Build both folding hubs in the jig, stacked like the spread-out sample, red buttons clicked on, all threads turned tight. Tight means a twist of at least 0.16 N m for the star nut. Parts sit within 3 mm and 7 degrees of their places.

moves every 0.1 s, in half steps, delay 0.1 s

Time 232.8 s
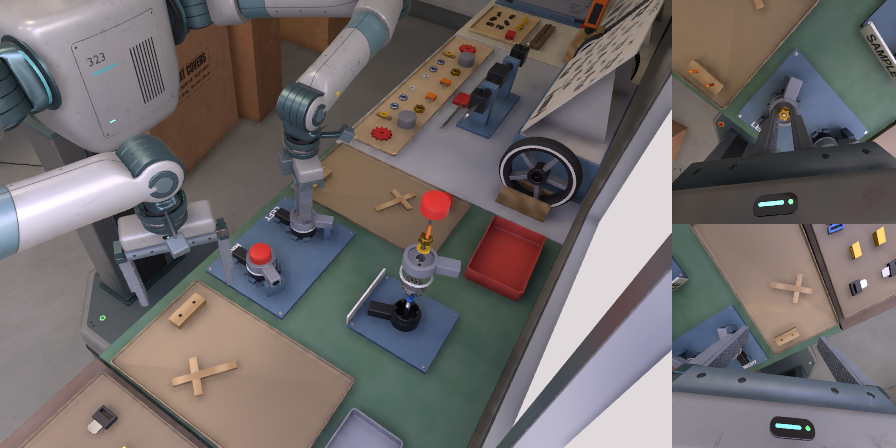C547 R443675371500600500406500467128e372602325 L489694434500600500519500402021e527605507

L497498504500646500500
L497498504500652500500e500508498
L500498502500654500500
L500498502500656500500
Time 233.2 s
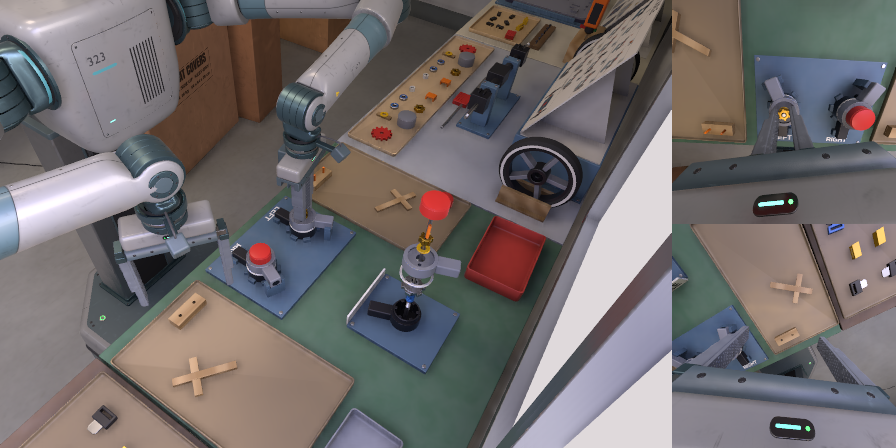C547 R443675371500600500406500467128e372602325 L489694435500600500452500412021e527606508

L500498502500656500500e500508498
L500498502500656500500
L500498502500656500500
L500498502500656500500e500508498
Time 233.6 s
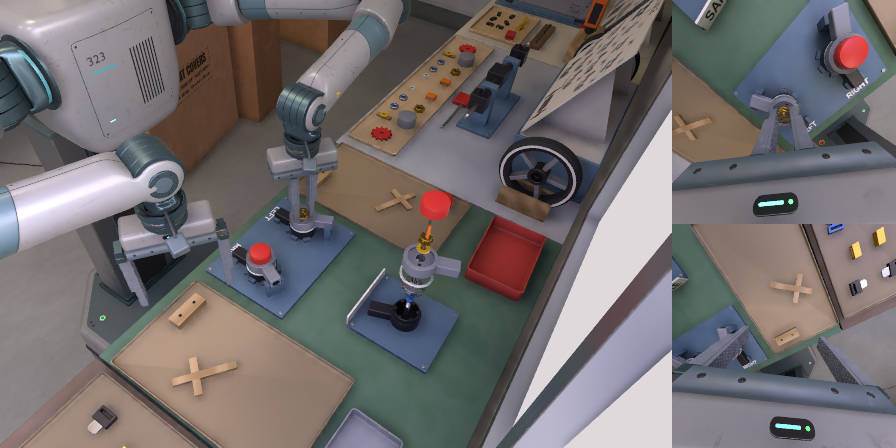C547 R443675371500600500406500467128e372602325 L489694434500600500403500477021e527607508

L500498502500656500500
L500498502500656500500
L500498502500656500500e499504496
L500498502500656500500
